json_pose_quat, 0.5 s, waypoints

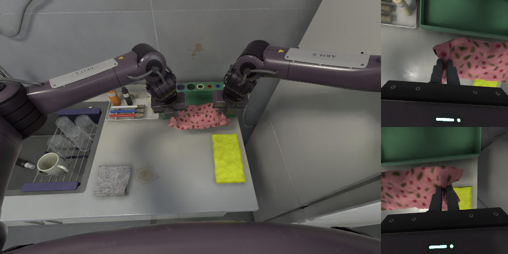R 565 -148 152, 28 7 -96, 1 -100 -7, 9. L 561 38 151, 28 -10 -96, 1 -99 10, 8. Base. Camera 128 -4 698, 56 -3 -83, -5 -100 0
{"right": {"position": [0.565, -0.148, 0.152], "rotation": [0.036, -0.990, 0.002, -0.140], "gripper": 0.009}, "left": {"position": [0.561, 0.038, 0.151], "rotation": [0.050, 0.989, 0.010, 0.139], "gripper": 0.008}, "base": [0.000, 0.000, 0.000]}

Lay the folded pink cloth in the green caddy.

{"right": {"position": [0.566, -0.148, 0.111], "gripper": 0.008}, "left": {"position": [0.561, 0.038, 0.111], "rotation": [0.049, 0.989, 0.010, 0.139], "gripper": 0.007}}
